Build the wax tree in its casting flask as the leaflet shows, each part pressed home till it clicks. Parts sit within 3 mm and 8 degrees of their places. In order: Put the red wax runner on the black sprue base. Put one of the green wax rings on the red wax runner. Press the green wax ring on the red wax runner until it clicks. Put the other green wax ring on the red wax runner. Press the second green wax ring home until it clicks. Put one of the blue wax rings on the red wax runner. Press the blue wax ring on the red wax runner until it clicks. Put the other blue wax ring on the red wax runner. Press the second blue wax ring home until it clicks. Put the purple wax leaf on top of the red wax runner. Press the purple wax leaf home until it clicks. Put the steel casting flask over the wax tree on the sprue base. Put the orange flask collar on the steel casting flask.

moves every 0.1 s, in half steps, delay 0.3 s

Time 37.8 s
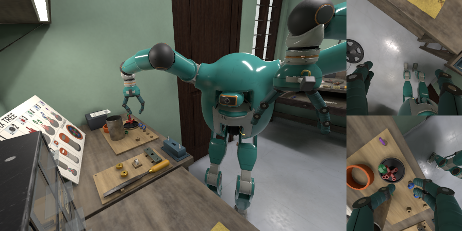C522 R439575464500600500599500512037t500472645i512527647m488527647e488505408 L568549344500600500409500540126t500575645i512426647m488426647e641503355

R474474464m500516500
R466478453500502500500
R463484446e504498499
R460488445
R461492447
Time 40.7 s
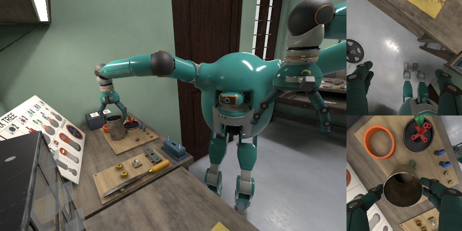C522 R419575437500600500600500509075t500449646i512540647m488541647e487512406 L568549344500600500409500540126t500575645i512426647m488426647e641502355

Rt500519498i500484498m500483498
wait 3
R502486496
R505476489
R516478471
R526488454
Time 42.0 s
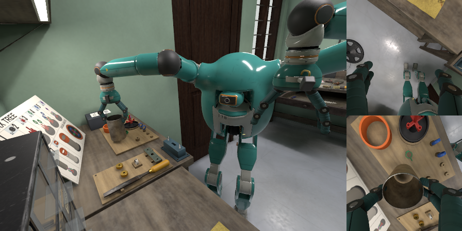C522 R423572429500600500600500509068t500454645i512539646m488540647e494511404 L568549344500600500409500540126t500575645i512426647m488426647e641502355

R502516493
R500510500
hold
hold
R500500500t500515499i500489499m500488499
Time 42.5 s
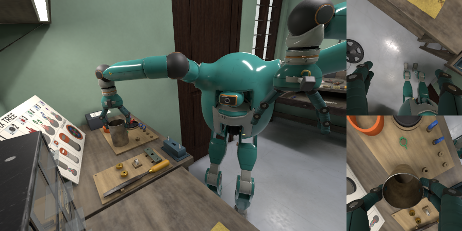C522 R428575420500600501600500510068t500454645i512539646m488540647e500514401 L568549344500600500409500540126t500575645i512426647m488426647e641502355

Rt500505500i500496500m500496500
Rt500499500i500501500m500501500
Rt500498500i500502500m500502500
Rt500497500i500503500m500503500
Rt500496500i500504500m500504500
Rt500489500i500513500m500513500
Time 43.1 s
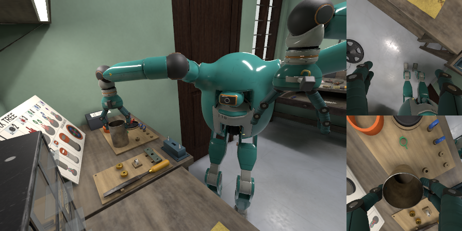C522 R428576420500600500600500510071t500452645i512540647m488541647e500514401 L568549344500600500409500540126t500575645i512426647m488426647e641502355

Rt500492500
Rt500496500
hold
Rm500501500
Rt500501500
hold
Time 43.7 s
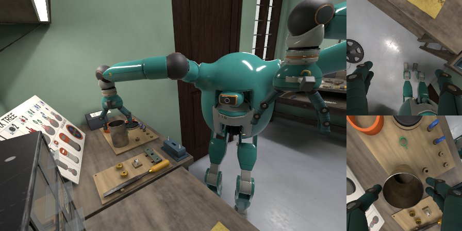C522 R428576420500600500600500510093t500444646i512554647m488554647e500514401 L568549344500600500409500540126t500575645i512426647m488426647e641502355

hold
R500498500
R500494500
R500490500
R500482500
R500474500
R500466500
R500464500
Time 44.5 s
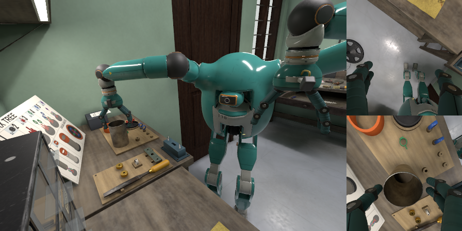C522 R428574420500600500600500510093t500445646i512554647m488555647e500513401 L568549344500600500409500540126t500575645i512426647m488426647e641502355

R500476500
hold
hold
hold
Rt500499500i500502500m500501500
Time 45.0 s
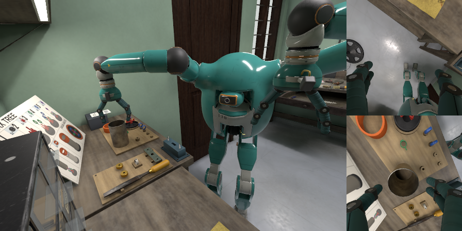C522 R428567420500600500600500510093t500445646i512554647m488555647e500510402 L568549344500600500409500540126t500575645i512426647m488426647e641502355

Rt500494501i500506501m500506501
Rt500487501i500513501m500513501
Rt500483500i500516500m500514500
Rt500489500i500513499m500513499
Rt500492499i500508499m500508499
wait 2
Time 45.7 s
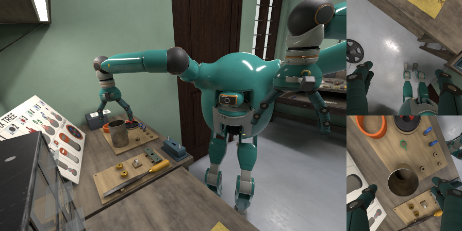C522 R428567420500600500600500510121t500430646i512569647m488568647e500509402 L568549344500600500409500540126t500575645i512426647m488426647e641502355

hold
R500494500t500509500i500491500m500491500
R500490500t500512500i500487500m500488500
R499492506500496500500t500511500i500488500m500489500
R498494511500492500500t500509499i500489499m500490499
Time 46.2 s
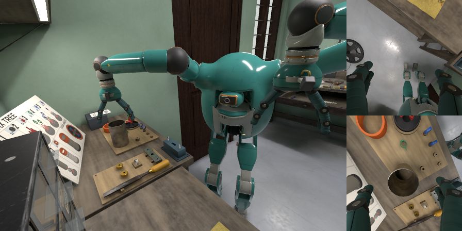C522 R428567420500600500600500510126t500425646i512574646m488574647e500509402 L568549344500600500409500540126t500575645i512426647m488426647e641502355

R499498518500490500500t500507500i500488500m500489500e496486505
R499502523500488500500t500506500i500488500m500489500
R500504527500488500500t500506500i500487500m500488500
R498502528498488501500t500507499i500488495m500488497
R499504533500486500500t500507500i500488491m500488494
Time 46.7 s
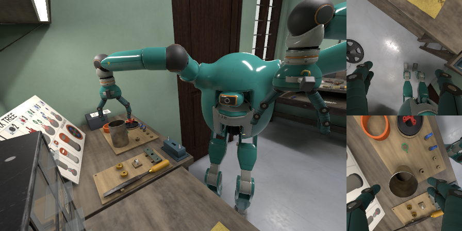C522 R428565423500600500599500516097t500441646i512554646m488555647e500507403 L568549344500600500409500540126t500575645i512426647m488426647e641503355

R499506536500486500500t500508500i500487485m500487487
R497510540500486500500t500509498i500489488m500488486
R497514540500484500500t500509494i500489492m500490490
R498518538500484500500t500509490i500497497m500492495
R498520538500486500500t500510487i500496499m500497498
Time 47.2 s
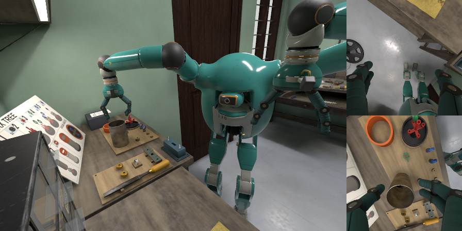C522 R427566432500600500596500528067t500451646i512534635m488536638e497505404 L568549344500600500409500540126t500575645i512426647m488426647e641503355

R499524536500486500500t500511489m500496500
R498528528500488500500t500510493m500498500
R498530521500490500500t500508497
R499530516501492502500t500497504i500498499m500498499
R500530510501494502500t500494503i500499500m500499500
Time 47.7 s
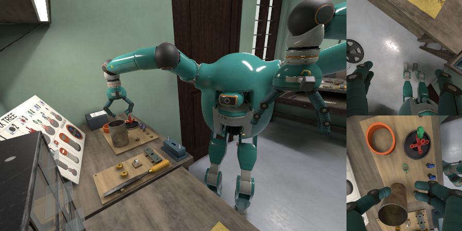C522 R427572442500600499591500541042t500468631i512526630m488526631e492505406 L568549344500600500409500540126t500575645i512426647m488426647e641503355

R500528507500496500500t500502499i500500501
R501526504500496500500i500500501
R500526503
R500524500
R500520500t500501500
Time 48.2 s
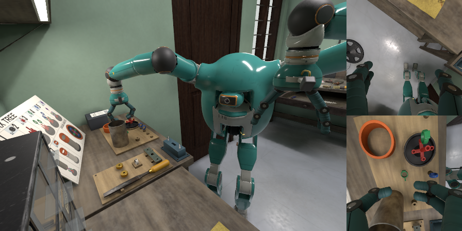C522 R427580445500600500588500547039t500470631i512525631m488525630e489508406 L568549344500600500409500540126t500575645i512426647m488426647e641503355

R500518500
R500518500
R500516500
R500512500
R500508500
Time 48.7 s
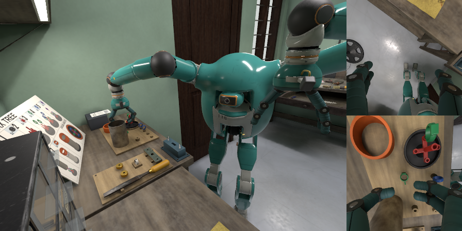C522 R427586445500600500588500548034t500474629i512525631m488525631e488512406 L568549344500600500409500540126t500575645i512426647m488426647e641503355

R500508500
hold
hold
hold
hold
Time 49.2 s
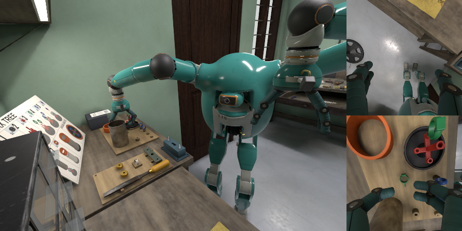C522 R427589445500600500588500548034t500474630i512525631m488525631e488514406 L568549344500600500409500540126t500575645i512426647m488426647e641503355

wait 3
R498512504
R496524508e488506504
R498534507
R500538503
R500534500
R500524500500498500500
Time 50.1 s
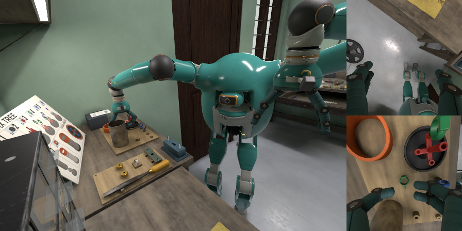C522 R426591446500600500588500548034t500474629i512525631m488525631e486515406 L568549344500600500409500540126t500575645i512426647m488426647e641503355

R500512500
hold
hold
hold
R500500500
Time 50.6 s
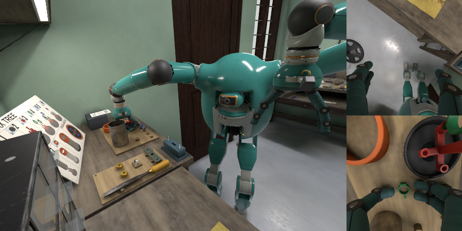C522 R426599446500600500588500548034t500474630i512525631m488525631e485519406 L568549344500600500409500540126t500575645i512426647m488426647e641503355

R500502500
hold
R500502500
R500502500
R500502500
R500502500
hold
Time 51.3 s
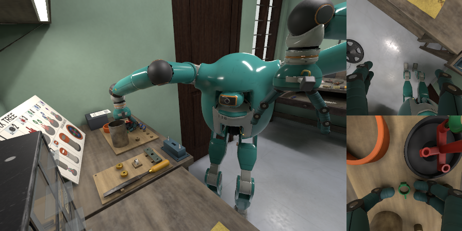C522 R426599446500600500588500548034t500474630i512525631m488525631e485519406 L568549344500600500409500540126t500575645i512426647m488426647e641503355

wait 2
Rt500505500i500495500m500495500
hold
Ri500495500m500495500
Rt500503500i500495500m500495500
Ri500495500m500495500
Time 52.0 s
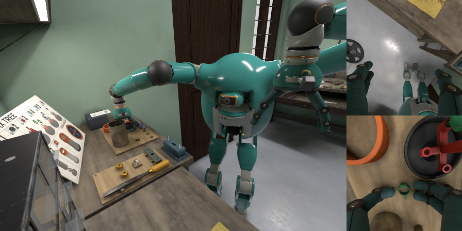C522 R426600446500600500588500548031t500476630i512523631m488523631e485519406 L568549344500600500409500540126t500575645i512426647m488426647e641503355

Rt500502500i500495500m500495500
Rt500503500i500495500m500495500
Rt500504500i500495500m500495500
Rt500504500i500495500m500495500
Rt500500499i500499499m500499499
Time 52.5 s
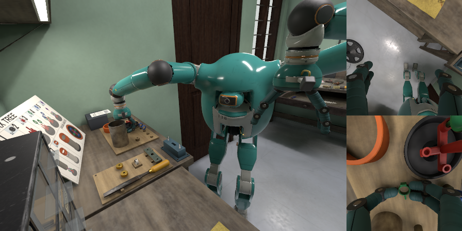C522 R426600446500600500588500548019t500480630i512516631m488516631e485519406 L568549344500600500409500540126t500575645i512426647m488426647e641503355

R500502500t500502498i500498498m500498498
Rt500504497i500497497m500497497
R500502500t500505497i500496498m500496498
hold
R500502500t500505498
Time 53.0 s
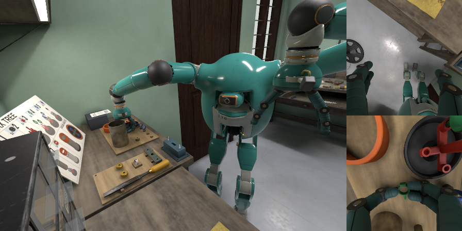C522 R426600446500600500588500548016t500481630i512514631m488514631e485519406 L568549344500600500409500540126t500575645i512426647m488426647e641503355

Rt500504499i500497499
hold
Ri500496499m500495498
Rt500505498i500496498
Ri500495498m500494498
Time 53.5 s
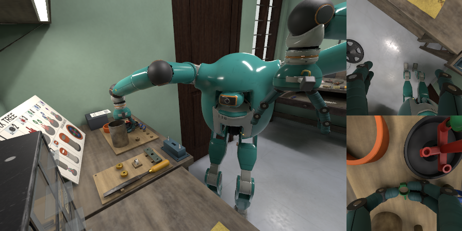C522 R426600446500600500588500548016t500481629i512514630m488514631e485519406 L568549344500600500409500540126t500575645i512426647m488426647e641503355

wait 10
R500498500
R500494500
R500490500t500504499i500496498m500495497
R500488500
R500484500
R500482500
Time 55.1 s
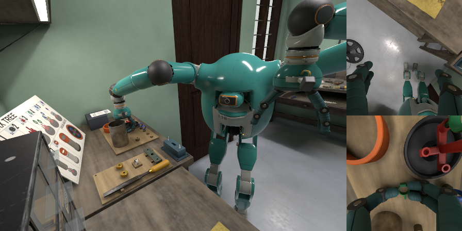C522 R426599446500600500588500548015t500481629i512513631m488514631e485519406 L568549344500600500409500540126t500575645i512426647m488426647e641503355

R500476500
R500472500
R500470500
R500470500t500505498m500494496
R500482500
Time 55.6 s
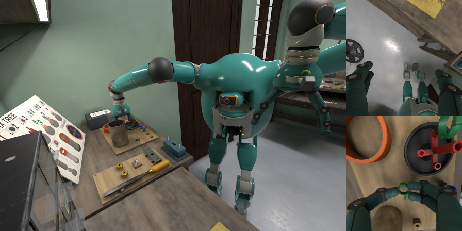C522 R426594446500600500588500548015t500481630i512513631m488514631e486516406 L568549344500600500409500540126t500575645i512426647m488426647e641503355

hold
hold
R500482500
R500462500
R500444500
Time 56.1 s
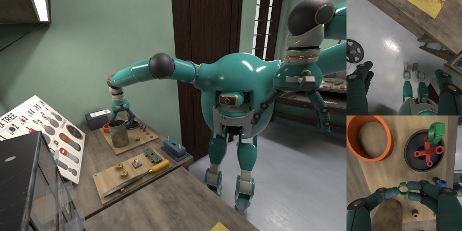C522 R426589446500600500588500548015t500481630i512513631m488514631e487513406 L568549344500600500409500540126t500575645i512426647m488426647e641503355

R500430500
R500412500
R502400499502502499500
R506398498502504499500
R513404498500506500500
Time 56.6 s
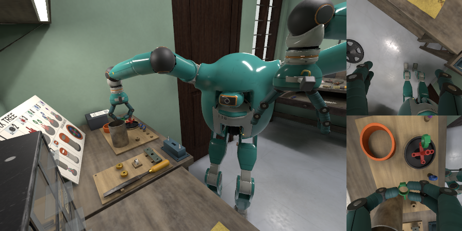C522 R426577446500600500588500548015t500481630i512513631m488514631e489507407 L568549344500600500409500540126t500575645i512426647m488426647e641503355

R525418497500512500500
R536436496500518500500
R542458494499520498500e539482496
R544476493499520498500e540490493
R535490494502518499500
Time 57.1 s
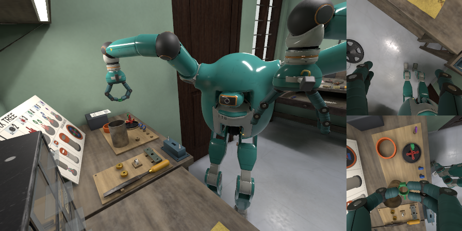C522 R429551446500600500590500543015t500481630i512513631m488514631e495496410 L568549344500600500409500540126t500575645i512426647m488426647e641503355

R525498497502514499500
R513500498
hold
hold
hold
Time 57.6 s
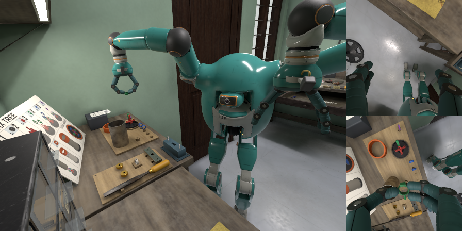C522 R439545444500600500596500527015t500481630i512513631m488514631e504494408 L568549344500600500409500540126t500575645i512426647m488426647e641503355

B497502500
B487508500
B474515500
B462522500
B454527500
B452528500
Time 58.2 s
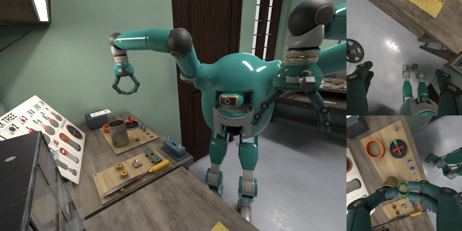C522 R441546445501600501596499527015t500481630i512513631m488514631e506494409 L569549345500600500409500540126t500575645i512426647m488426647e643503357

B456526500
B463521500
B475515500
B489507500
hold
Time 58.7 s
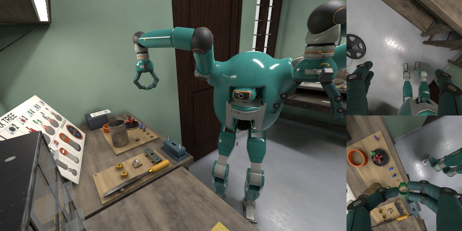C522 R464545462500600500596500527015t500481630i512513631m488514631e528494424 L593549361500600500409500540126t500575645i512426647m488426647e665503372

hold
hold
hold
hold
hold
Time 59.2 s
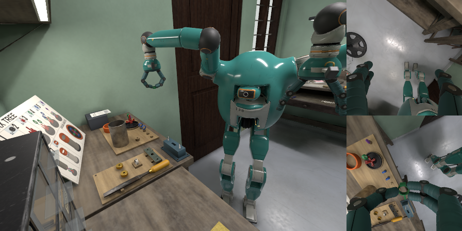C522 R470545465501600500596499527015t500481630i512513631m488514631e535494429 L598549365500600500409500540126t500575645i512426647m488426647e672503377

hold
hold
Re493522490
Re485536486
R499502498501498502500e491538484
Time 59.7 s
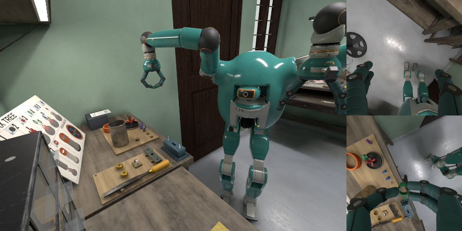C522 R470545466501600500596499527015t500481630i512513631m488514631e535494429 L599549366500600500409500540126t500575645i512426647m488426647e671503377

R500502490507492510500e521524485
R503504480515486521500e553528478
R504506475520482527500
R504506475521480529500
R502506476520480527500e565564477
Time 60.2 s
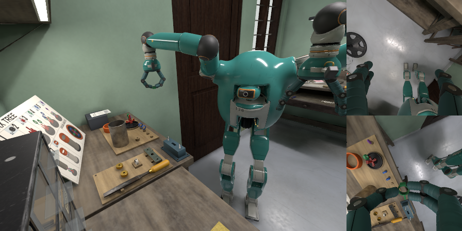C522 R470545465497600503596502529015t500481630i512513631m488514631e534501426 L599549366500600500409500540126t500575645i512426647m488426647e672503377

R502506476520480527500e561570482
R502508476520480527500e563568488
R502506476521480529500e569560496
R502508476521480529500
R502508476520480527500
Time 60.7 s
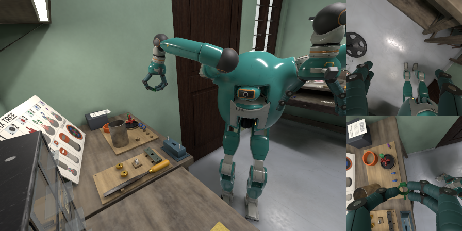C522 R470547459470594518586518548015t500481630i512513631m488514631e552516419 L599549366500600500409500540126t500575645i512426647m488426647e671503377

R502510476520480527500
R501508477518480529500
R501506482518484524500e526602516
R501504484515486521500e489636518
R500510483515484521500e477644527
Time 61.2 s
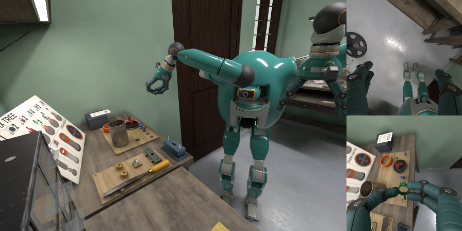C522 R470548452442577527568528568015t500481630i512513631m488514631e570533420 L599549366500600500409500540126t500575645i512426647m488426647e671503377

R500510480518482524500e481636541
R502510479520482527500e486626552
R502508479520480527500e493608558
R499510478520480527500e496596562
R499508478520480527500e494588566
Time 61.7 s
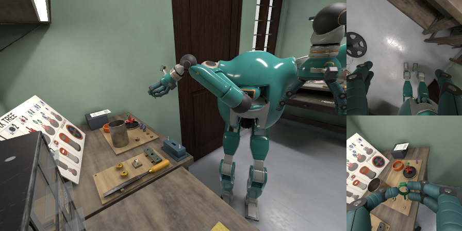C522 R470550447423557527550529582015t500481630i512513631m488514631e571566427 L599549366500600500409500540126t500575645i512426647m488426647e671503377

R500510480520480527500e488586571
R500510480520480527500e477584577
R499508481518480529500e466580582
R499510481520480527500e455574587
R496514481519478526500e447568593
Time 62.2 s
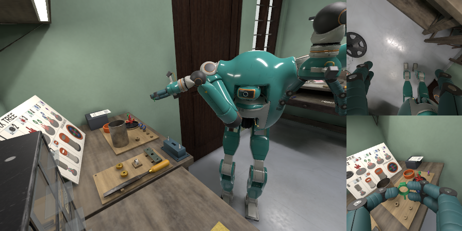C522 R470551441407530519526522594015t500481630i512513631m488514631e568592445 L599549366500600500409500540126t500575645i512426647m488426647e671503377

R493522483513474521500e448556595
R489532488507468512500e457546593
R486540491504464505500e470536591
R484544492501460502500
R482544493500460500500
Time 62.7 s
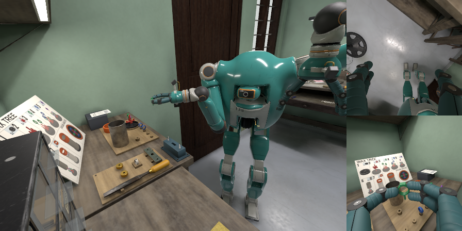C522 R469554435400504502502510600015t500481630i512513631m488514631e556611469 L599549366500600500409500540126t500575645i512426647m488426647e672503377

R482548493500460500500
R482548493499464498500
R486550495499470498500
R493554498
R500552500500494500500e528500534
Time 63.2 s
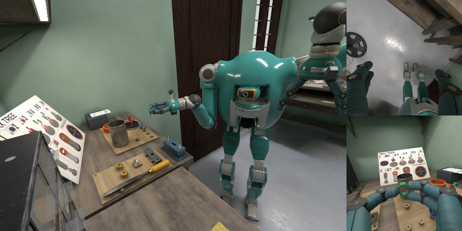C522 R465566432406502466467507594015t500481630i512513631m488514631e549619495 L599549366500600500409500540126t500575645i512426647m488426647e672503377

R502544499
R500534500
R500518500
hold
hold
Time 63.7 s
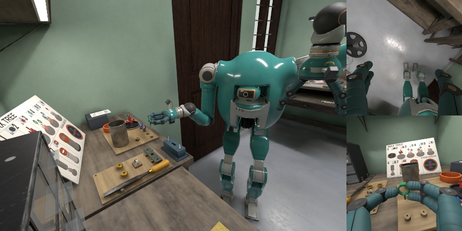C522 R463579431412502453454508588015t500481630i512513631m488514631e550619510 L599549366500600500409500540126t500575645i512426647m488426647e671503377

hold
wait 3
R499510498
R499522498
R499530498500502500500
R498532497
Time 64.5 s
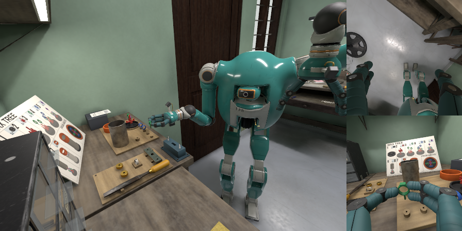C522 R463581431412502453454508588015t500481630i512513631m488514631e552619511 L599549366500600500409500540126t500575645i512426647m488426647e671503377

R498526497
R499518498
R500510500
Rm500493495
hold
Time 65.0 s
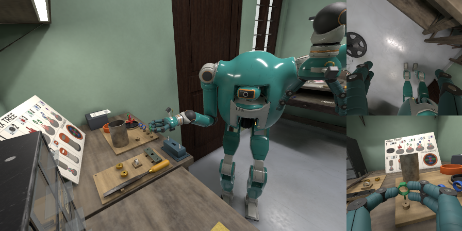C522 R463589430411502454454508589015t500481630i512513631m488514631e556619511 L599549366500600500409500540126t500575645i512426647m488426647e671503377

hold
hold
hold
hold
R502504503497500502500m500495498
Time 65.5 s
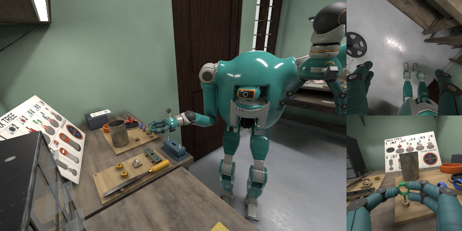C522 R463590430411502454454508589015t500481630i512513630m488513630e556619511 L599549366500600500409500540126t500575645i512426647m488426647e671503377

R505506506496500505500
R505506504498500504500
R502502499
hold
hold
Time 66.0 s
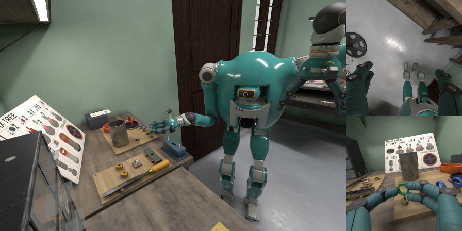C522 R463590431411499454454508589015t500481631i512512630m488513629e558619512 L599549366500600500409500540126t500575645i512426647m488426647e671503377

hold
R497500500
R497502500
R497504500
R499502498
hold
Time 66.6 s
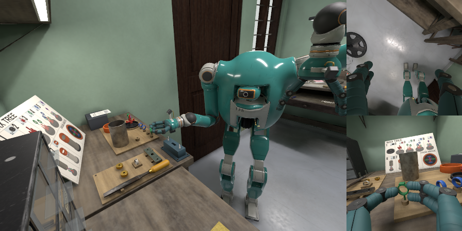C522 R463591430411499454454508589015t500481631i512512630m488513629e559619512 L599549366500600500409500540126t500575645i512426647m488426647e671503377

Rt500506496i500498499m500496499
hold
hold
R500502500
R499502498
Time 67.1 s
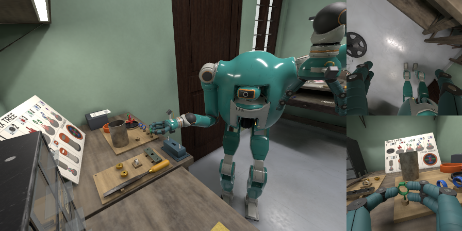C522 R463591430411499454454508589015t500481630i512512630m488513630e559619511 L599549366500600500409500540126t500575645i512426647m488426647e671503377

R497502500
hold
hold
R500504500
hold
